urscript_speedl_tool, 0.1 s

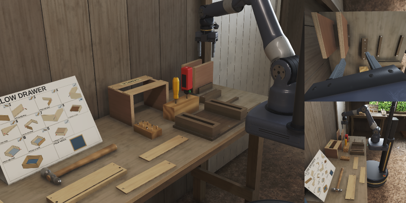R 272 485 1925, 0 100 0, 89 -1 -45, 64. Base. Camera 714, -1 36 93, 100 3 0

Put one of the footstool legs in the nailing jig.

speedl(in_tool([-0.003, -0.138, 0.047, 0.02, 0.02, 0.66]), a=5)
rq_move(114)
set_base([0.000, 0.000, 0.00])
